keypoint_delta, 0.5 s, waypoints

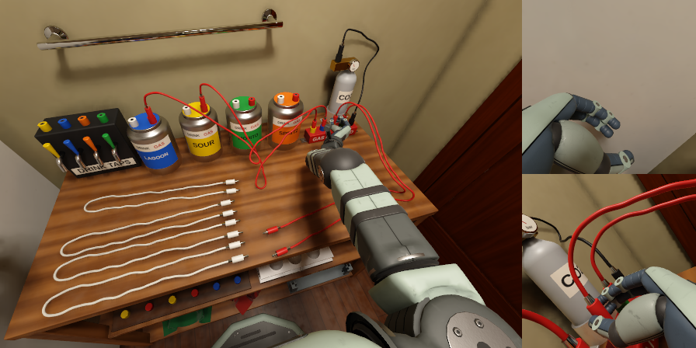R 285 503 693, -19 1 98, 98 -2 19, 10, tips 14 30 103, 20 53 105, 6 52 104, -8 37 47. L -607 409 216, -32 40 86, 89 -18 42, 27, tips 13 -20 104, 20 -59 105, 5 -59 106, -8 -34 55. Base. Head -16 50. Camera 584, 0 77 64, 100 0 0

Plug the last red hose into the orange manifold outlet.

R499508499512503503491503499t499524489i497485494m500488495r500499500 L500500501504499501496501497t499501500i500500500m500499499r500500500
